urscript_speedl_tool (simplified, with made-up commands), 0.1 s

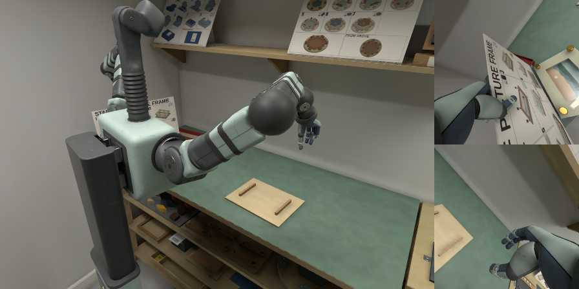R 292 392 818, 1 100 0, 69 0 72, 41, tips 12 13 105, 20 66 105, 5 66 105, -8 34 55. L -436 460 1352, -15 98 -16, -62 -22 -76, 0, tips 30 -49 97, 18 -45 104, 4 -35 99, -9 -36 47. Base. Camera 1617, 0 43 90, 100 1 0

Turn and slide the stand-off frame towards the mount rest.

right: speedl(in_tool([0.000, 0.000, 0.000, 0.00, 0.00, 0.00]), a=5)
right: rq_move(124)
right: set_thumb([0.000, 0.000, 0.000])
right: set_index([0.000, 0.000, 0.000])
right: set_middle([0.000, 0.000, 0.000])
right: set_ring([0.000, 0.000, 0.000])
left: speedl(in_tool([-0.039, -0.012, -0.040, 0.00, 0.00, 0.00]), a=5)
left: rq_move(255)
left: set_thumb([0.000, 0.000, 0.000])
left: set_index([0.000, 0.000, 0.000])
left: set_middle([0.000, 0.000, 0.000])
left: set_ring([0.000, 0.000, 0.000])
set_base([0.000, 0.000, 0.00])
